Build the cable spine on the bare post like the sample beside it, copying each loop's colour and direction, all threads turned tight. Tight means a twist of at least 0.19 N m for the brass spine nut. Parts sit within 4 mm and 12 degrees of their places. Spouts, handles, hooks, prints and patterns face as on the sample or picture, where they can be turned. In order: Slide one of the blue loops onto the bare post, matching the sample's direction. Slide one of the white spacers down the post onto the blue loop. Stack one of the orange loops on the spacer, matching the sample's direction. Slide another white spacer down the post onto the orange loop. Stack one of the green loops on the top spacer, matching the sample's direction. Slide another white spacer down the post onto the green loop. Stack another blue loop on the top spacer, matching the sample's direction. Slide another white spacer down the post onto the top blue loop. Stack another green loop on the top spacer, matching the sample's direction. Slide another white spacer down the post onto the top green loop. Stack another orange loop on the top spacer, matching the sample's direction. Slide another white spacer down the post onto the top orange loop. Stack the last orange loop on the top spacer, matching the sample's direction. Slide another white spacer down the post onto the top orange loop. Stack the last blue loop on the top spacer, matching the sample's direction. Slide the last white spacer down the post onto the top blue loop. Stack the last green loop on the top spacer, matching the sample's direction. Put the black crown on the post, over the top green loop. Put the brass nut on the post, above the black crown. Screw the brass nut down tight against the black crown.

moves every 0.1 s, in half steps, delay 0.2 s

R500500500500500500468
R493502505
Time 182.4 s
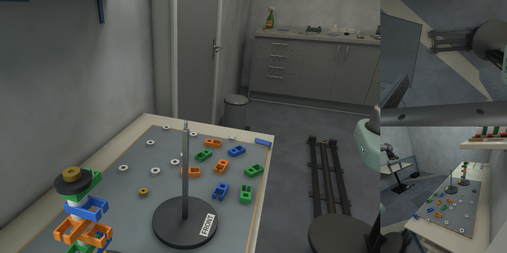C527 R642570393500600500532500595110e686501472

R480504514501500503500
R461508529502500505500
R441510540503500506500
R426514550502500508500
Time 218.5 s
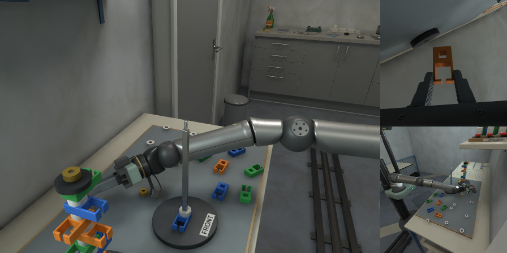C527 R434619390415518451539458418031e572589416

R493522501
R493524501
R497514501
R499508502
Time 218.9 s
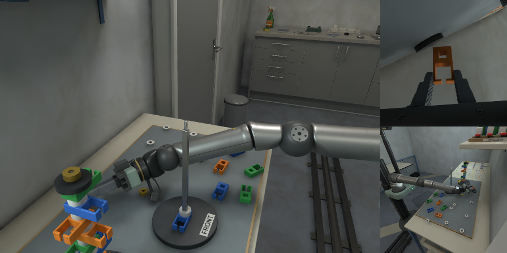C527 R433622390414518452538459417031e572592414

hold
R506502501501500498500
R515502502502500497500
R535502508505500491500
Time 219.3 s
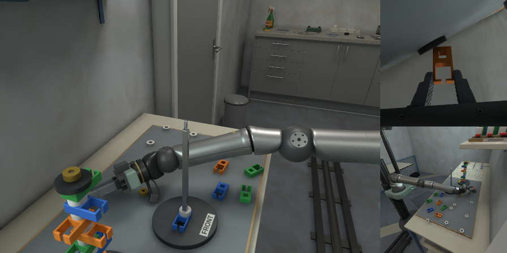C527 R433623390414517452538459417031e571595412

R555500513508500486500
R571498517509498484500
R574496516509498484500
R572498515506498485500
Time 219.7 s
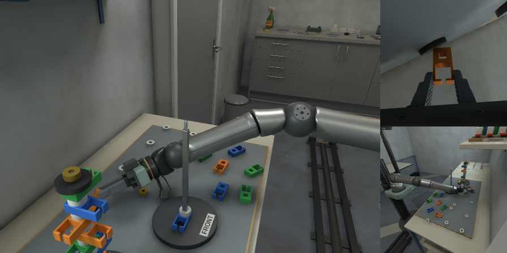C527 R442623392415525454535460415031e576583425

R566498517505500487500e542448551
R548498513504500493500
R530498508
R512500502501498498500
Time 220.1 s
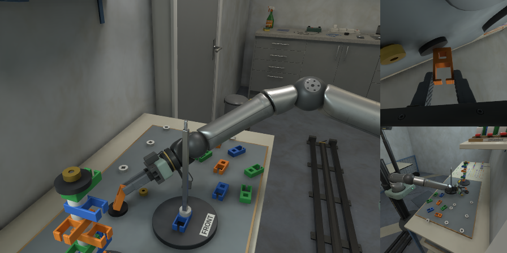C527 R456623396418535455531461413031e585569440

hold
hold
hold
hold
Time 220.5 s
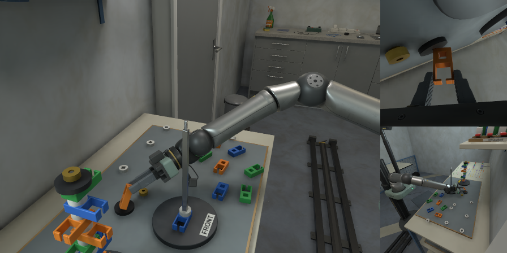C527 R459623396419536454531461413031e588566443

hold
R500488500
R504476500
R525464500502492497500
R546460503504482493500
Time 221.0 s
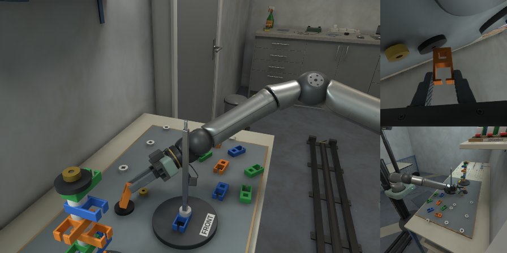C527 R459621397419536454531461413031e588566442

R567458503506476490500
R576464504507474488500
R563474503506478490500
R540486502500488488500
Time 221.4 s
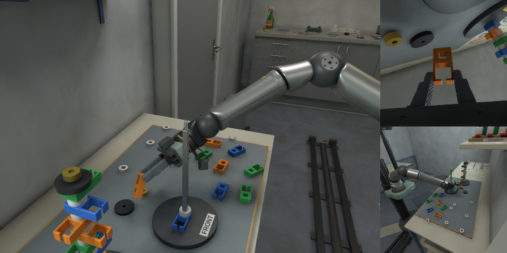C527 R470613397428542445541462417031e592551440

R518494501475512472500
R507498499447534452500e498486483
R501502498437546441500
R500500500435548440500
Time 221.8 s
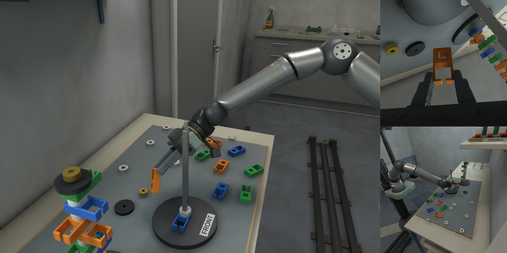C527 R478609398435547440532446422031e596541437

R499498497435548440500
R499502502433548439500e495494481
R499500502435548440500
R500500500435548440500
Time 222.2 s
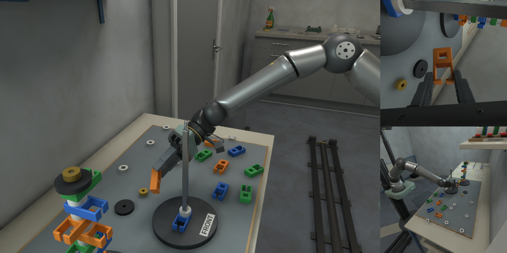C527 R478610398435547440475413458031e595538431

R499500497433548439500
R500502500433546439500
R501500503435546440500e497496489
R500498500435548440500
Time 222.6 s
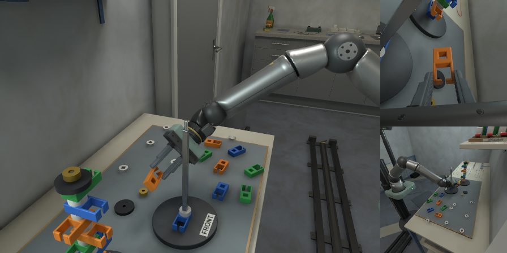C527 R478610398435547440432429518031e594536426

R500500500433548439500
R501500498437544444500
R500500500462528465500
hold
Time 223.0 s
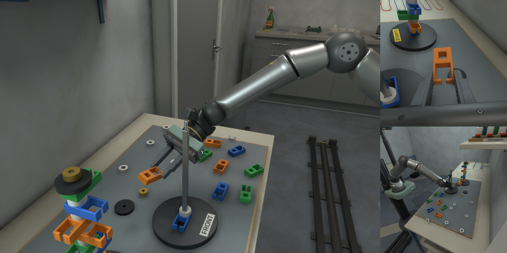C527 R478610398435547440427485567031e593535423

hold
R500500500500500500500
R500500500
hold
R496494507499504502500
R488478525500512504500
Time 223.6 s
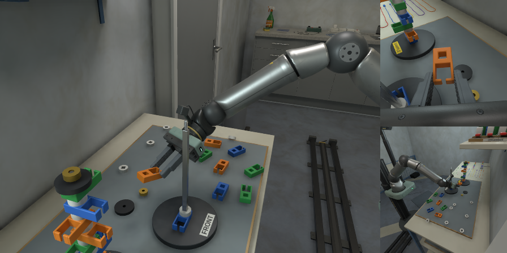C527 R478610398435548440432500574031e593535422

R482458556503526506500
R478444591504540509500
R485440616505548512500
R499452619505548512500e545470530
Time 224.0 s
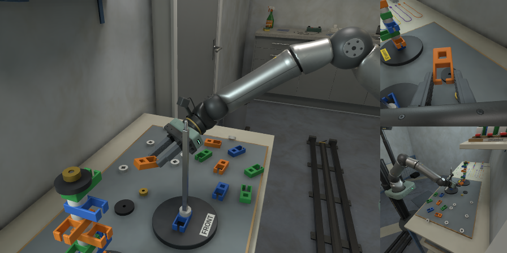C527 R475603406426545451443497582031e595532422

R512470601506542510500e545478539
R516484578506532506500e536486534
R516492557505522503500e525490521
R517496544503518504500e517490510
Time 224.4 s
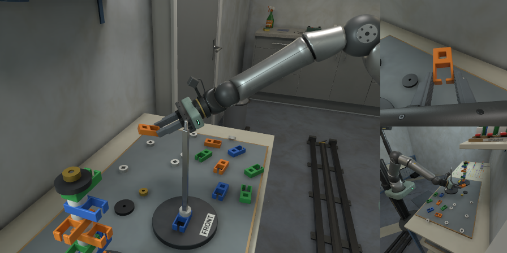C527 R475594430411540480474490596031e604526428

R515498538503516504500e512490502
R515498534503514502500e509490496
R516500529503512502500e508490493
R513500521501508503500e506492494
